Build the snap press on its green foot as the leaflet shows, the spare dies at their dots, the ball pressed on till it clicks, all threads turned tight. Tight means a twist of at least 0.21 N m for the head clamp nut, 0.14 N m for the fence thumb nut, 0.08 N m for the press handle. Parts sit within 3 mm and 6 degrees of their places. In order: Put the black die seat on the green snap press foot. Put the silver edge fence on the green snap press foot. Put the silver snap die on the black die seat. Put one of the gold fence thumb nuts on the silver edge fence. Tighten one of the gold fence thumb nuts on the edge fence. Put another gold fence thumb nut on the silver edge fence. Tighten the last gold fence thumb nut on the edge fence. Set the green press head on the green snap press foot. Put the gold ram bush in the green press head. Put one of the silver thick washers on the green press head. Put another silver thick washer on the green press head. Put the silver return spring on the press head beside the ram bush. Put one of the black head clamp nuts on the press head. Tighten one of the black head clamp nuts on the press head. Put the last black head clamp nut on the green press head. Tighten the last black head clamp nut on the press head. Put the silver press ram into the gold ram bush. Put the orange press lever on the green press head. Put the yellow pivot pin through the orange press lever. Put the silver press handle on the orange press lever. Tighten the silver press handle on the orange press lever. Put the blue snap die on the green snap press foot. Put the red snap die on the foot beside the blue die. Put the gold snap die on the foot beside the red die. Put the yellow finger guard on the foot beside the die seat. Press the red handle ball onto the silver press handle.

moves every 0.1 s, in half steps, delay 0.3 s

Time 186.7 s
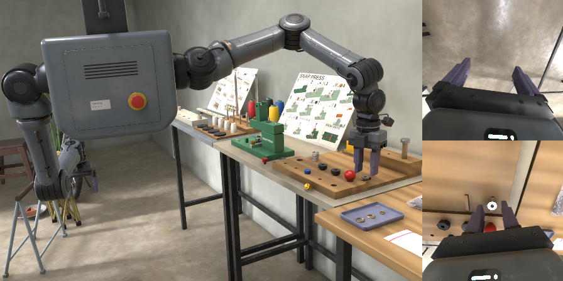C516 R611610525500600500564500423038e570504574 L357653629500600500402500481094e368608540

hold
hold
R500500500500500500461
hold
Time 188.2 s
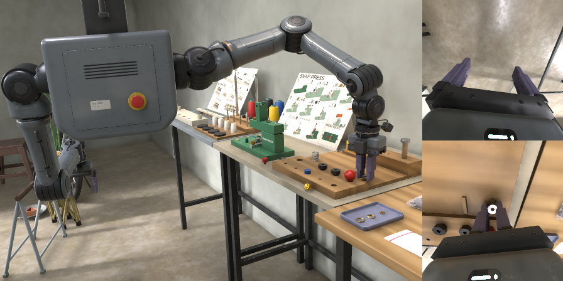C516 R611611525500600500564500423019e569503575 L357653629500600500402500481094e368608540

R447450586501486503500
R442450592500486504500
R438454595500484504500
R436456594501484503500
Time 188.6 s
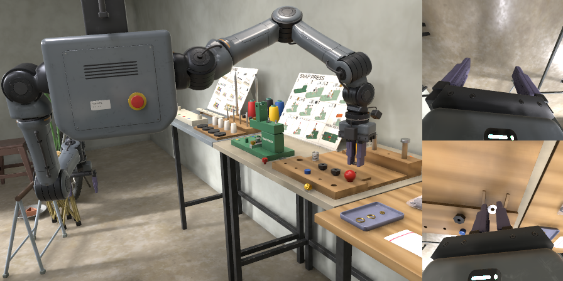C516 R603602538499600501570501428019e559492587 L357653629500600500402500481094e368608540

R437456592501484503500e410454554
R436458594501482503500e405458547
R436458594499482502500e399464545
R437460592500482500500
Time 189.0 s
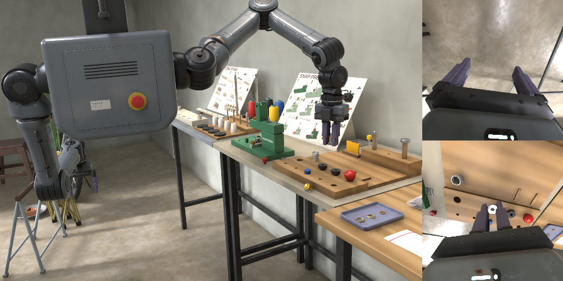C516 R590591558498600501578502437019e540482602 L357653629500600500402500481094e368608540

R435462592500482500500
R433466593501482498500
R433470593501480498500
R439482584501482498500
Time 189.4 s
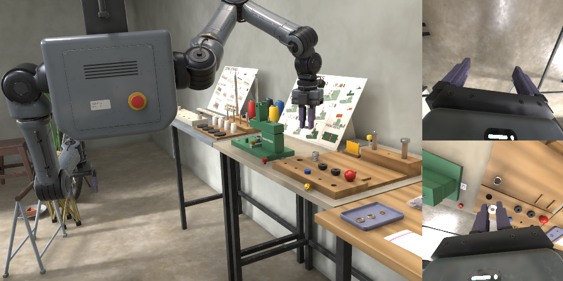C516 R575582579497600500586502449019e516475611 L357653630500600500402500481094e368608540

R447496570501484498500
R466510548501490498500
R482520527500494500500
R492516512
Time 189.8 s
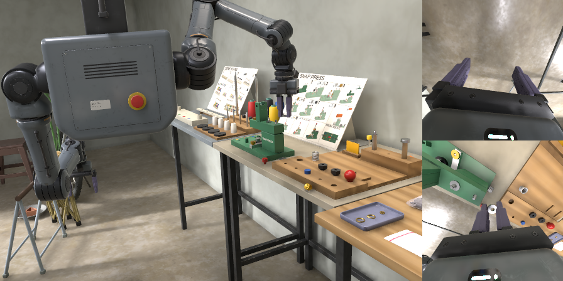C516 R561577599499600500592500461019e494474614 L357653630500600500402500481094e368608540

R498508504
hold
R501502498
hold
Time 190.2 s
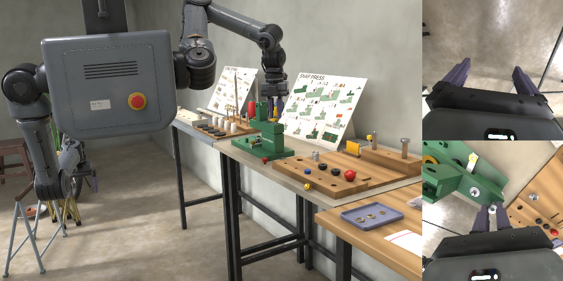C516 R557580604500600500594500465019e492476616 L357653629500600500402500481094e368608540

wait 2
R500502500
R500508500e503498497
R503510499
R503510499
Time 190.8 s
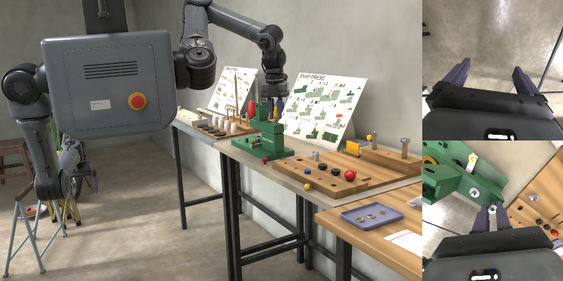C516 R557581604500600500594500465019e492476616 L357653629500600500402500481094e368608540

R500510500
R500512500
R500512500
R500510500
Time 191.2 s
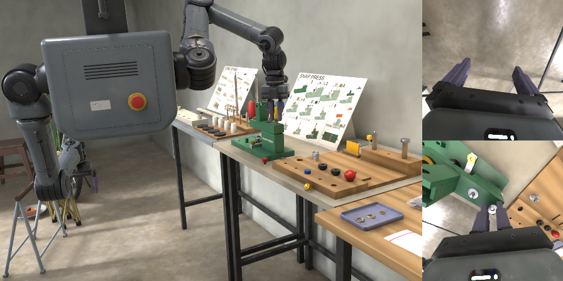C516 R557583604500600500594500465019e493476616 L357653629500600500402500481094e368608540

R500510500
R500508500
R500504500
R500502500
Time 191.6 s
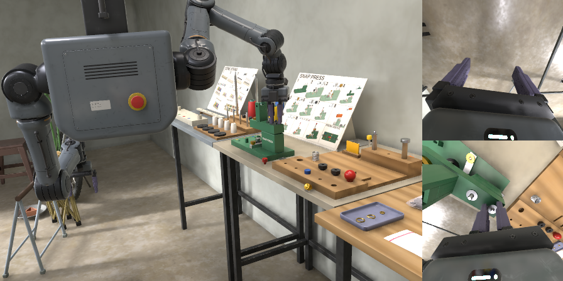C516 R557585604500600500594500465019e494478617 L357653629500600500402500481094e368608540

hold
hold
R500498500
R500496500500500500512
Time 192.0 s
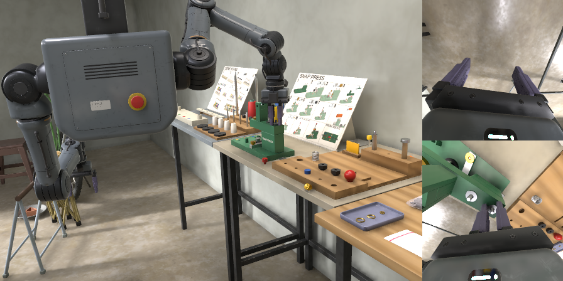C516 R557586604500600500594500465019e494478618 L357653629500600500402500481094e368608540

R500496500
hold
hold
hold
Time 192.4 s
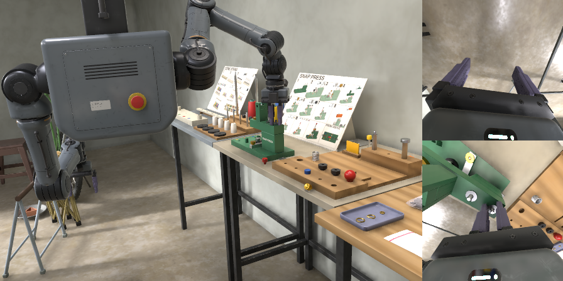C516 R557586604500600500594500465019e494478617 L357653629500600500402500481094e368608540

hold
R500498500
R502490501
R505480498500500500509
R519470491502500501500
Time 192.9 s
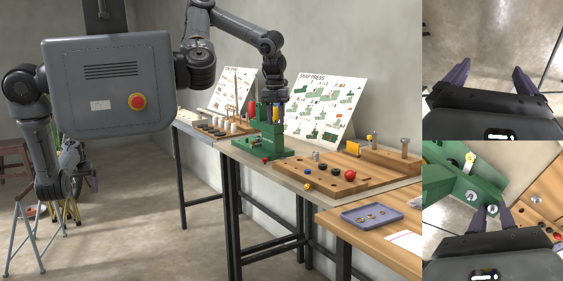C516 R557585604500600500594500465031e494478617 L357653629500600500402500481094e368608540

R537468481
R559486470501502503500
R576512462
R586536455
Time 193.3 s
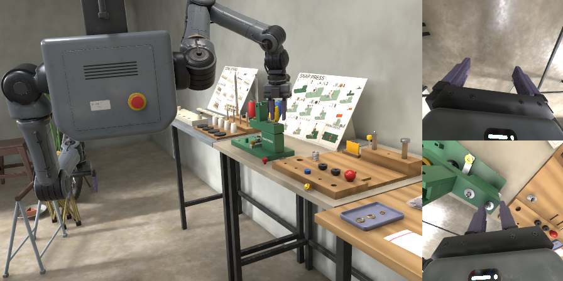C516 R562580602499600501594501465032e497475615 L357653629500600500402500481094e368608540

R589552452498500499500
R587560451e606540483
R584562454e600542477
R578560458499498497500e588544474
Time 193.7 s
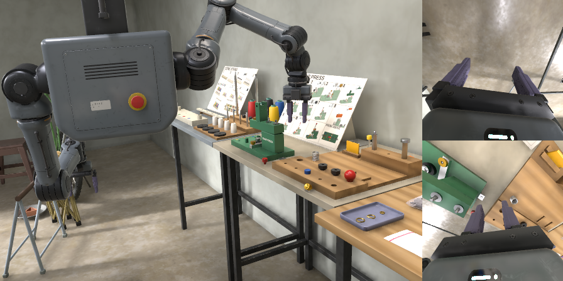C516 R580586592498600500593502464040e519480614 L357653629500600500402500481094e368608540

R570554461e573542473
R552542471502500496500
R535530480
R519516491
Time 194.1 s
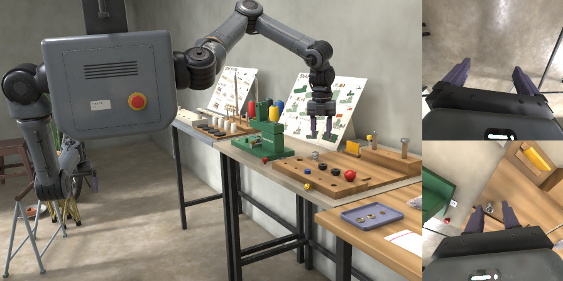C516 R598599583499600499594501465040e540490607 L357653629500600500402500481094e368608540

R508506497
hold
hold
R500500500
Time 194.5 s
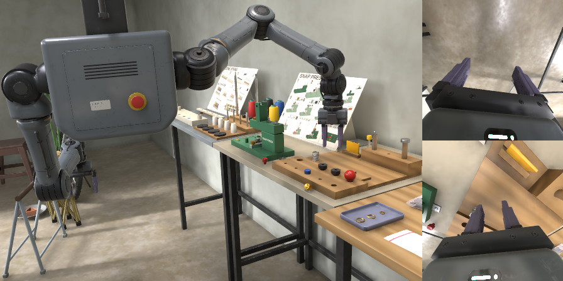C516 R603604580500600500594500465040e545493605 L357653629500600500402500481094e368608540

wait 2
R487494499500500500494
R470490498
R452492499
R442496498
